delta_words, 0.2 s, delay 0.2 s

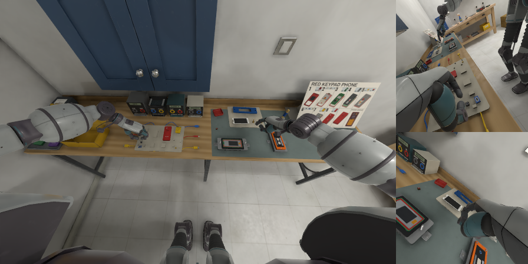R 404 662 436, 0 100 -1, -14 1 99, 0, tips 44 96 117, 40 136 150, 7 50 80. L -369 724 436, 0 100 -9, -100 0 -5, 1, tips 24 -42 133, 27 -74 135, 8 -54 93. Base. Head 2 56. Camera 758, 0 83 56, 100 0 0

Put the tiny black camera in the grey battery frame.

R right 0 open 1t500500500i500499500m500500500 L left 1 down 24 near 8 ccw 1 close 1t500500500i500500500m500500500 E499500
